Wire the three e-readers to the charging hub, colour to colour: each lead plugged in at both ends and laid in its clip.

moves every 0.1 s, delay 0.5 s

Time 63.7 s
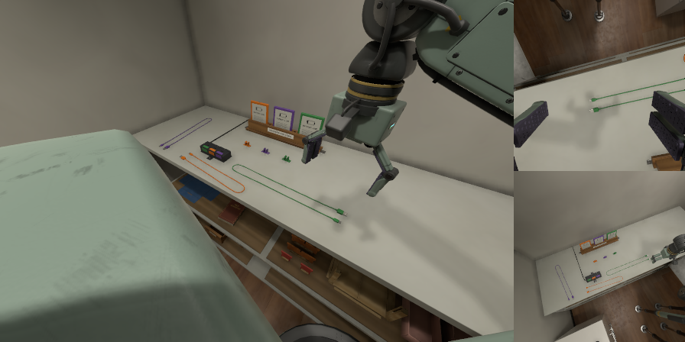C541 R540557312500600500435500576120e590532246 E549541

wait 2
R497501501500502502500
R493503502501504505500e501501496
R488504503501507509500e501501493
R484504504501510512500e501501491
R479504505501513516500e502502489
R475503507501516520500e502502486
R472500510500520524500e502503483
R470495513499524527500e502504482
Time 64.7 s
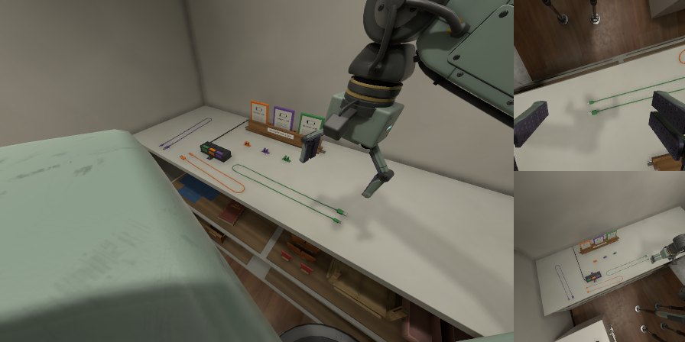C541 R539558313496600501438497579120e590532246 E549541

R471489516497527530500e502504480
R474482520496530533500e502505478
R480476525494533536500e501505476
R487470530492536539500e501506474
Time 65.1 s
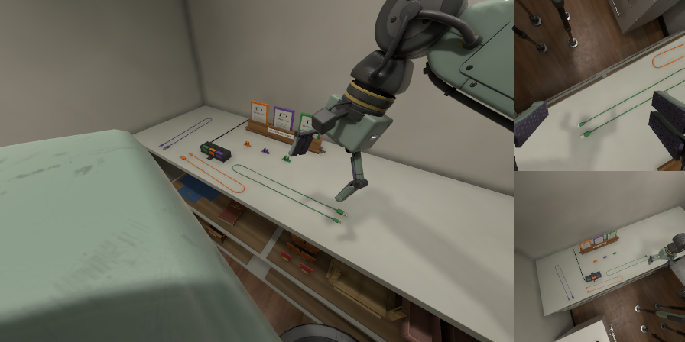C541 R529559315473596505458483589120e591533241 E549541

R498465535490538542500e500506473
R513462538489539543500e499507473
R528461541488540545500e498507472
R545462541487541548500e497507471
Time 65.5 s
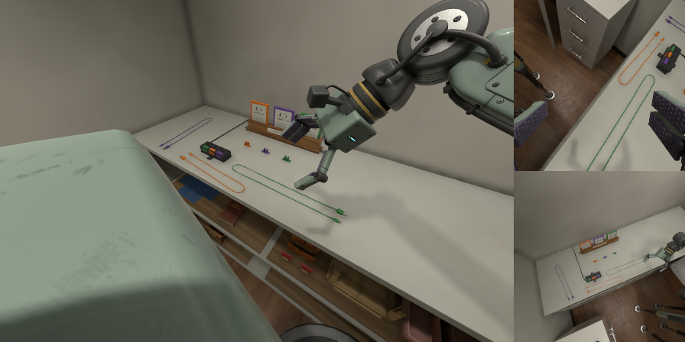C541 R518554322440578519504479598120e591534234 E549541

R559469537488539547500e496507472
R572476532488539547500e495507473
R582485526489539547500e494506473
R587494517491537545500
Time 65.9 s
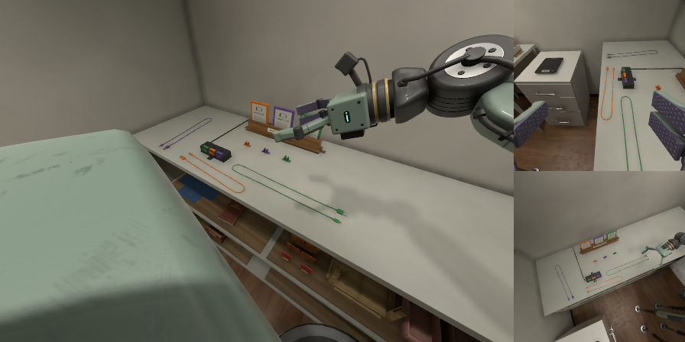C541 R519540337423541549558513580120e591535224 E549541

R588504507492535543500
R588512498493533541500
R581518491495531537500
R575522486496529534500
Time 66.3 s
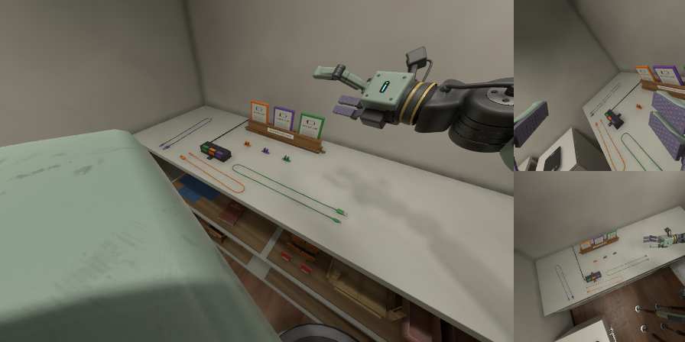C541 R544528352445507584564568536120e589537213 E549541

R564524482496525529500
R553523480497522524500
R541521482498518519500
R530517485499514514500
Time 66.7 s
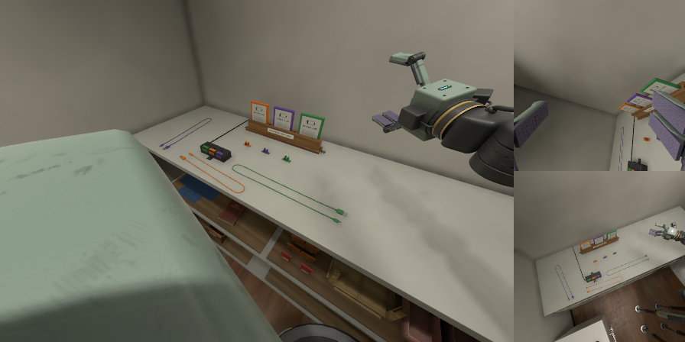C541 R580530354490497599523597505120e586539204 E549541

R519511490499509509500
R510506494499505505500
hold
hold
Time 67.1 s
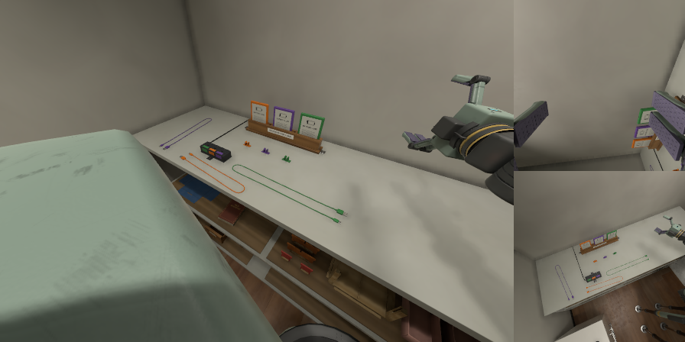C541 R604539346524504597484599500120e583540197 E549541

hold
hold
R503499501500502501500
R508499502500504504500
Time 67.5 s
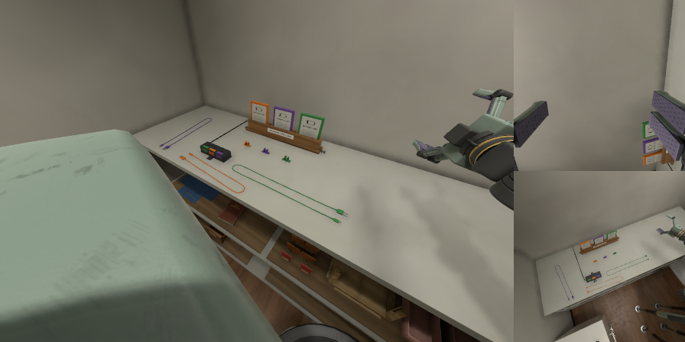C541 R611544342534508594472596501120e582541195 E549541

R513500502500508508500e506503508
R518503502500511512500e509505511
R521506502499514515500e511504515
R521511501496516518500e511501518
R517518499494517521500e511501521
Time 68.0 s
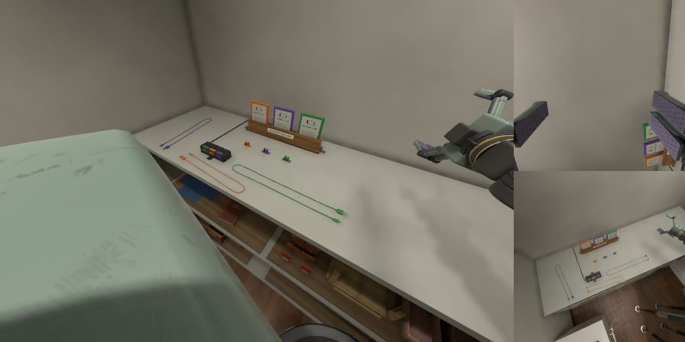C541 R612543343535509593471596502120e582540195 E549541

R511525497491517524500e511501524
R502531495487517526500e512501527
R490536492484515527500e512501529
R478538488481513528500e511501530
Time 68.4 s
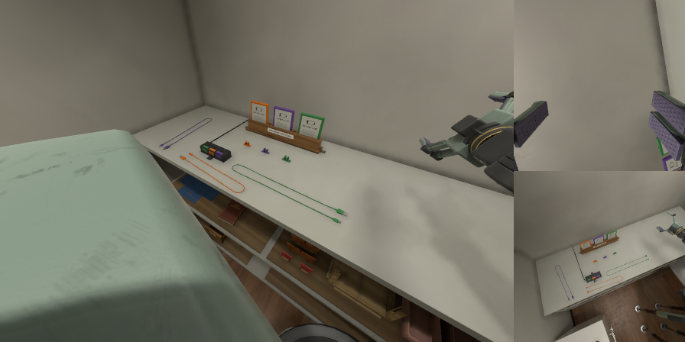C541 R619544343546515588458591506120e585541200 E549541

R467537484478510528500e509500531
R458532481475506527500e508500531
R452525478474503526500e507500531
R450517475475500523500e505500529
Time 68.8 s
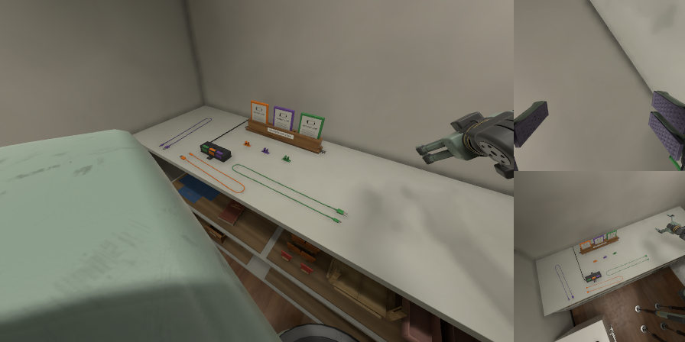C541 R623556342555547569429570509120e590542209 E549541

R451509474476497520500e504501526
R456503474478495517500e503501524
R464499477481495514500e502500521
R473497481484495511500e501499517
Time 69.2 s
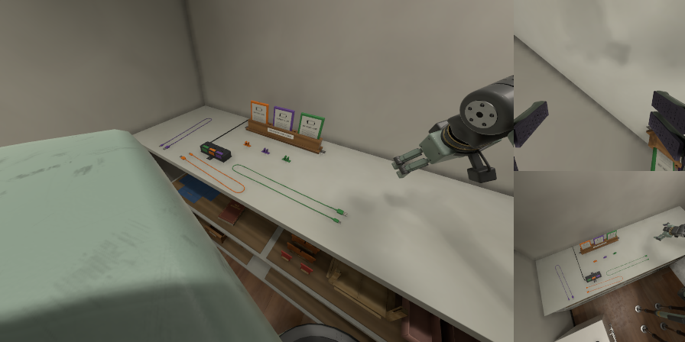C541 R609570335536583542408539502120e594543221 E549541

R481495486488496508500e501500513
R489497491493497505500
hold
hold
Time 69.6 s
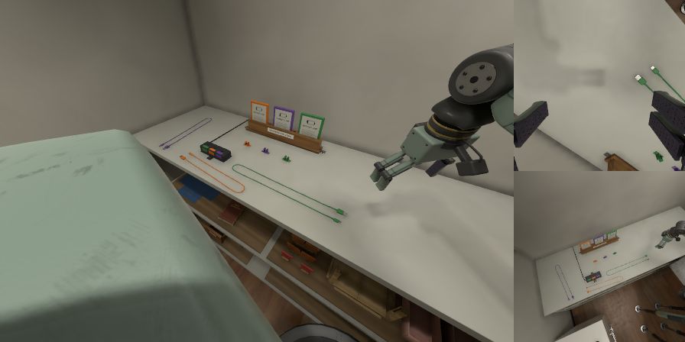C541 R589573325510598514401512489120e596543231 E549541

R500500500
hold
R500499500
R501496500e500495500
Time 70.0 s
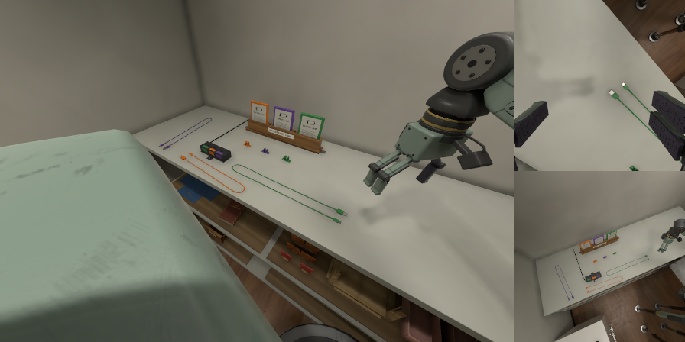C541 R582572319500600500402500483120e596543236 E549541

R500488500e500488500
R500480500e500480501
R500474500e499476501
R500473500e499475501
R500476500e500477501
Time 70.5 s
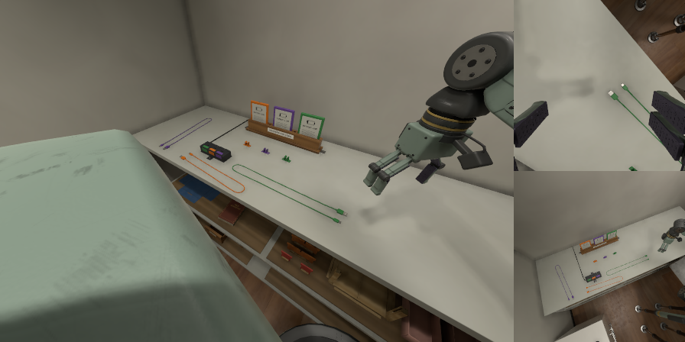C541 R582572319500600500401500483120e596543236 E549541

R500477500e500477501
R500481500e501479500
R500489500e501485499
hold
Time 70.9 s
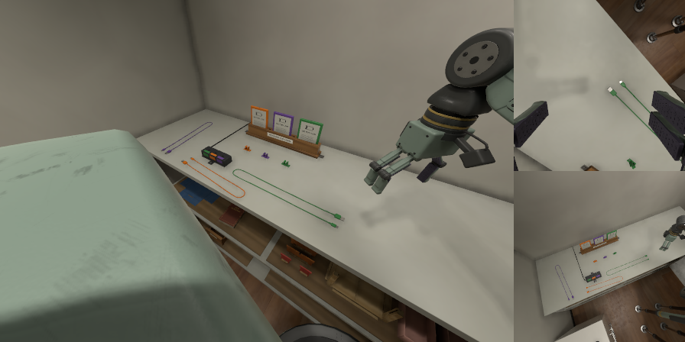C541 R582570319500600500401500483120e596544236 E549541

hold
hold
hold
hold
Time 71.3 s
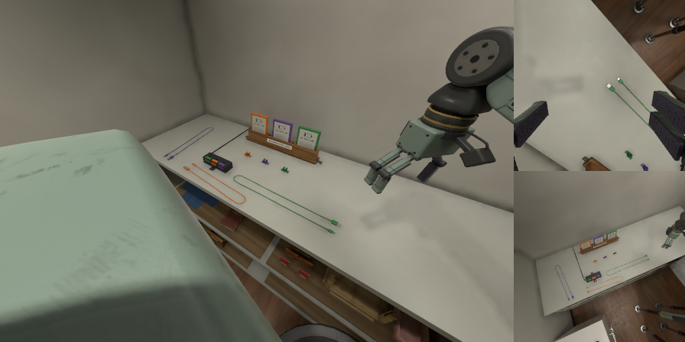C541 R582571319500600500401500483120e596544237 E549541

B500501503
B501504510
B501508521
B502513532
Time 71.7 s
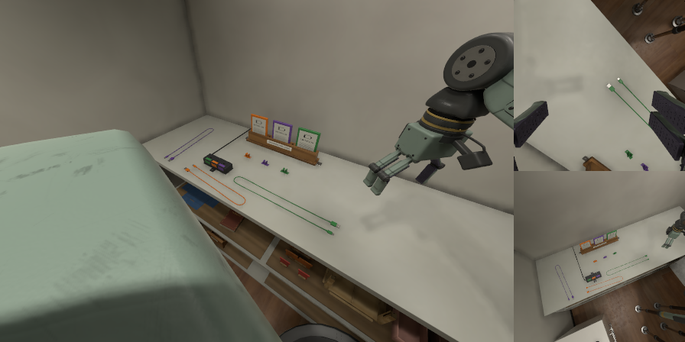C541 R582572319500600500401500483120e596543236 E549541

B503517542
B503520550
B503524560
B503527567
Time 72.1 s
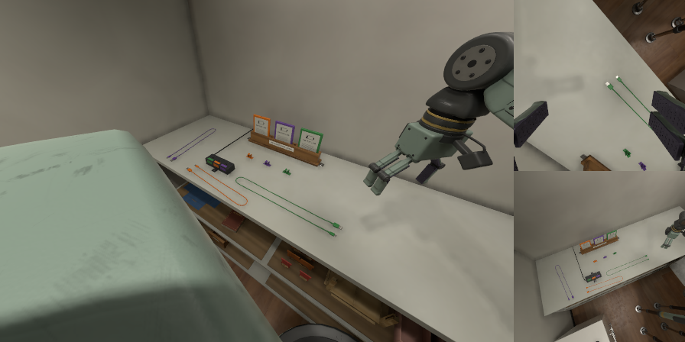C541 R582572320500600500401500483120e596543235 E549541

B503528572
B504530576
B504532580
B504533582
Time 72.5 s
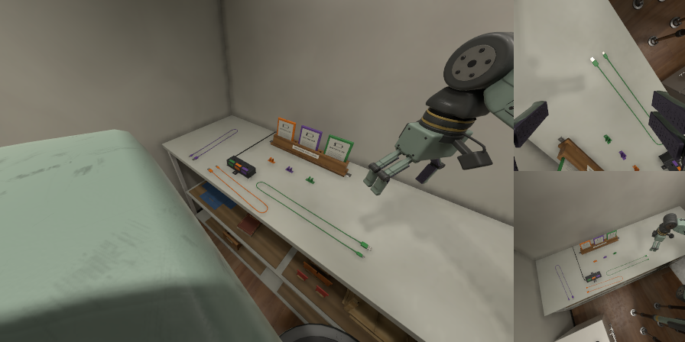C541 R582572319500600500401500483120e597543233 E549541

B503533582
B503532581
B503531578
B503529574
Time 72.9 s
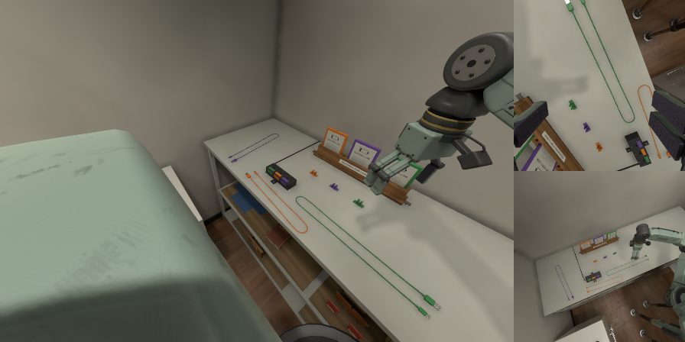C541 R582572320500600500401500483120e596543236 E549541

B503527568
B503524561
B503520552
B503517545
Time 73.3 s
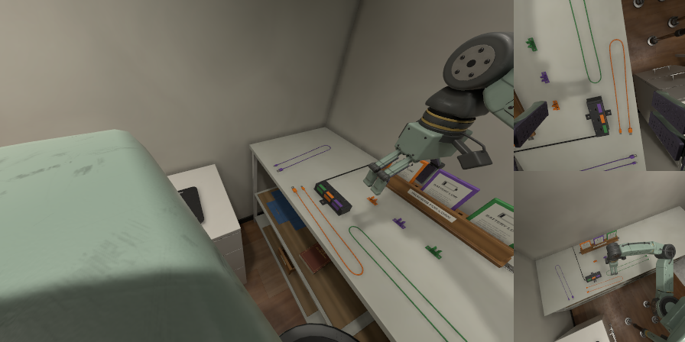C541 R582572319500600500401500483120e598543231 E549541

B502513534
B502510524
B501505512
hold
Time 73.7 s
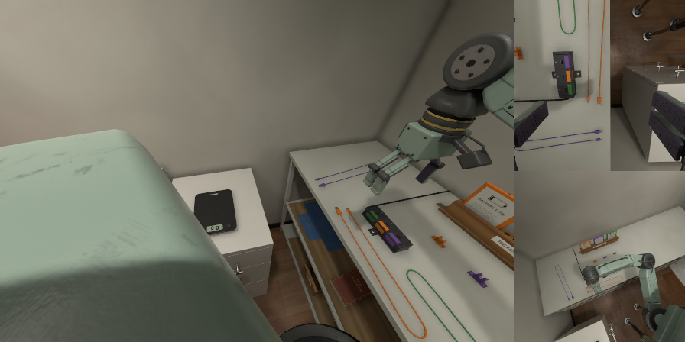C541 R582572319500600500401500483120e597543233 E549541

hold
hold
hold
hold
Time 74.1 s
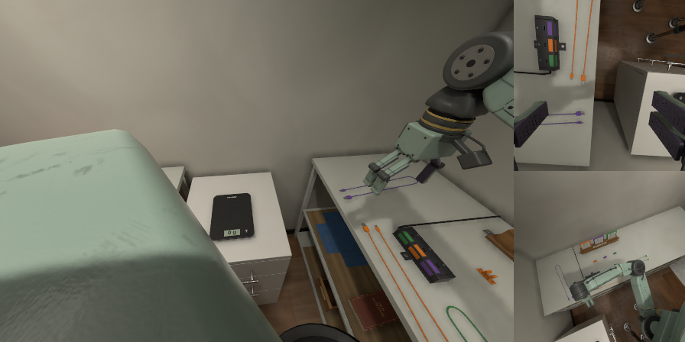C541 R582572319500600500401500483120e597543235 E549541

hold
E498500
E485500
E459500
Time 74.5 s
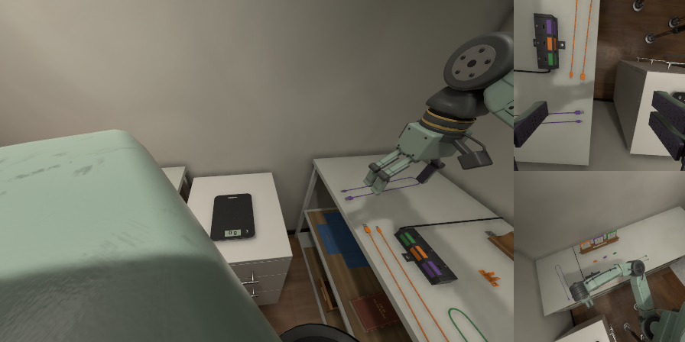C541 R582572319500600500401500483120e596543236 E549541

E425500
E392500
E366500
E350500
E345500
E352500
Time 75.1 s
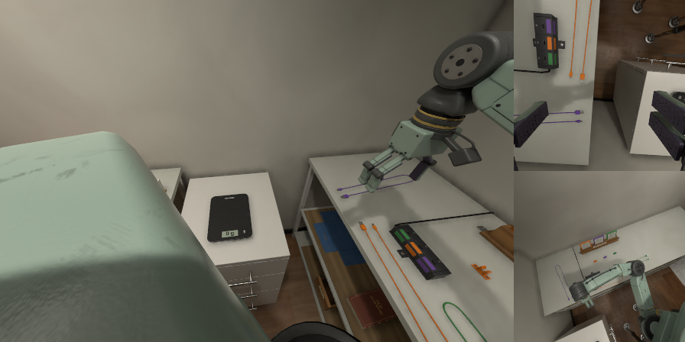C541 R580572322500600500402500480120e596543239 E548541

E373500
E403500
E440500
hold
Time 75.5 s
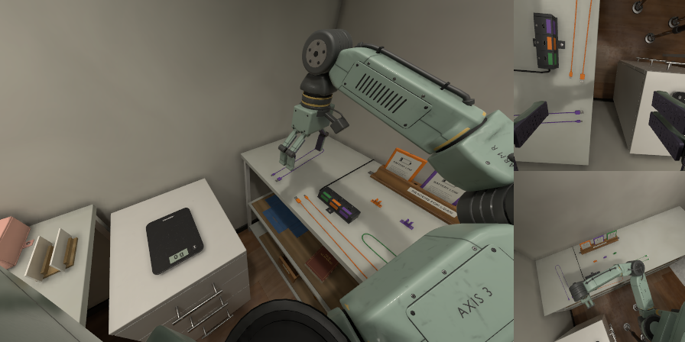C541 R524572349500600500424500435120e578543285 E519541

hold
hold
hold
hold
